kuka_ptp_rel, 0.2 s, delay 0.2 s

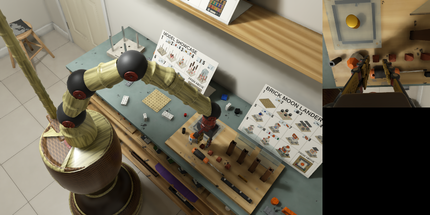R joints 39 26 26 83 0 44 -48, 514 -389 79, 0 1 -100, 15 -99 -1, 36. Torso joints 212. Base. Camera -52 -788 1298, 35 47 -81, 79 -61 -1

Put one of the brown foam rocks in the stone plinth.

PTP_REL {A1 -0.14, A2 0.26, A3 0.37, A4 0.10, A5 -0.35, A6 -0.92, A7 0.40}
GRIP(13.8)
